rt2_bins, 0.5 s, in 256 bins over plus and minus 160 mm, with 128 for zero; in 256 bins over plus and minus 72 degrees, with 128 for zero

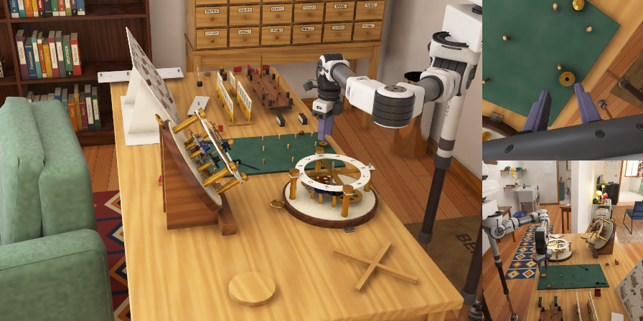R 553 -115 61, 0 0 -100, -69 -72 0, 36. Base. Camera 1061 1468 848, -14 -87 -48, -99 14 2

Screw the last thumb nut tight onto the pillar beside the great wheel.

0 127 120 120 128 128 146 172 128 128 128
